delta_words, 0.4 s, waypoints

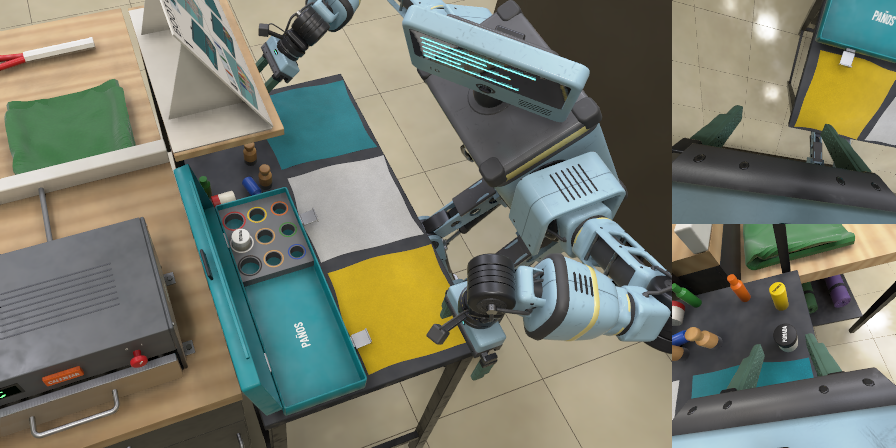R -150 1193 1217, -66 71 -26, -37 0 93, 59. L 266 1049 467, 0 100 0, -35 0 94, 110. Base. Camera 1278, 4 83 56, 100 -5 0

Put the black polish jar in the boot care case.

R left 3 down 3 away 4 tipaway 0 L right 0 B500500500
